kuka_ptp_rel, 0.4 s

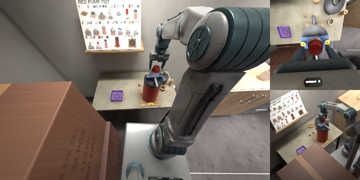R joints 2 10 5 105 -1 66 -2, 496 24 1093, 0 0 -100, 10 -99 0, 74. Torso joints 510. Base. Head 2 54. Camera -4 153 1512, 58 2 -81, 4 -100 0

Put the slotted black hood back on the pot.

PTP_REL {A1 0.62, A2 0.67, A3 -0.42, A4 -7.10, A5 0.06, A6 6.47, A7 -1.15}
